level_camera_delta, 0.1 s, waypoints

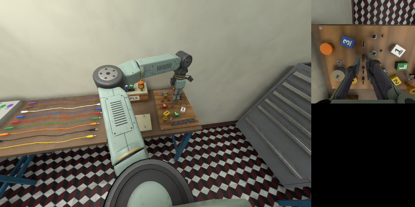R 135 475 514, 0 100 0, 14 0 -99, 16. Base. Head -7 47. Camera 517, 0 73 68, 100 0 0

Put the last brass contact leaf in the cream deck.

R500500500501500500484 B500500500 E500499
